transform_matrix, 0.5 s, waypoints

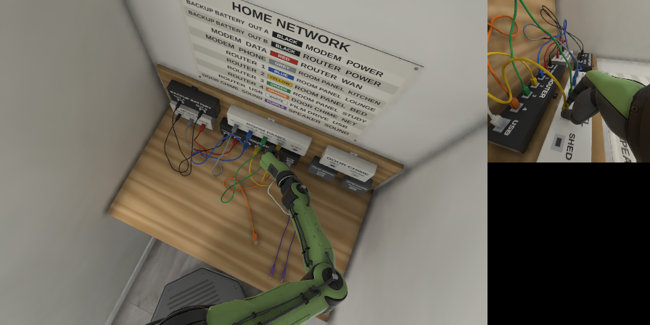R 449 -569 998, 58 -61 -54, 74 67 5, 3, tips 17 34 124, 16 58 125, 6 45 62, -10 43 56. Base. Camera 141 -307 2063, 28 -13 -95, -42 -91 -1
matrix: -0.328 0.743 0.584 0.449 0.430 0.668 -0.608 -0.569 -0.841 0.051 -0.538 0.998; gripper: 0.003; thumb: 0.017 0.034 0.124; index: 0.016 0.058 0.125; middle: 0.006 0.045 0.062; ring: -0.010 0.043 0.056
base: 0.000 0.000 0.000

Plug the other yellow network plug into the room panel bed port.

matrix: -0.313 0.745 0.589 0.451 0.425 0.665 -0.615 -0.577 -0.849 0.058 -0.525 1.000; gripper: 0.000; thumb: 0.021 0.069 0.106; index: 0.024 0.023 0.105
